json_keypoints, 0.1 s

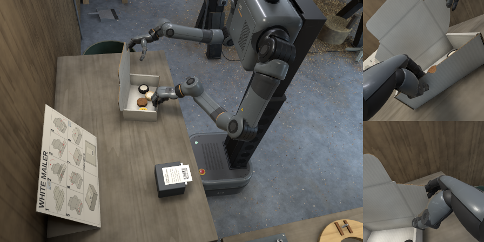R 565 -217 166, 34 69 -64, 90 -44 0, 65, tips 17 6 123, 27 88 125, 6 88 124, -16 88 121. L 456 11 62, 34 -5 -94, -93 15 -34, 0, tips 16 -40 122, 24 -53 124, 6 -53 125, -13 -54 121. Base. Camera 560 927 1105, -16 -59 -79, -99 13 10
{"right": {"points": [524.1, -299.2, 242.7, 526.4, -197.9, 165.5, 603.0, -235.4, 165.7], "thumb": [16.6, 5.9, 123.4], "index": [27.3, 87.8, 124.7], "middle": [5.6, 87.8, 124.5], "ring": [-16.3, 88.2, 121.3]}, "left": {"points": [415.4, 17.3, 174.7, 446.4, 12.6, 58.4, 464.9, 9.5, 65.2], "thumb": [16.4, -39.9, 122.5], "index": [24.1, -53.2, 123.9], "middle": [5.6, -53.1, 124.5], "ring": [-13.2, -54.2, 120.7]}, "base": [0.0, 0.0, 0.000]}

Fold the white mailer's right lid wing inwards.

{"right": {"points": [525.5, -299.8, 243.6, 526.1, -198.6, 166.4, 603.2, -234.6, 166.6], "thumb": [16.6, 6.2, 123.4], "index": [27.4, 88.2, 124.7], "middle": [5.6, 88.2, 124.4], "ring": [-16.5, 88.7, 121.3]}, "left": {"points": [415.3, 17.5, 172.5, 446.2, 12.6, 56.2, 465.3, 9.5, 63.2], "thumb": [22.8, -75.6, 101.9], "index": [22.0, -33.3, 113.0], "middle": [5.6, -40.9, 117.7], "ring": [-13.3, -49.0, 118.8]}, "base": [-0.2, 0.0, 0.000]}
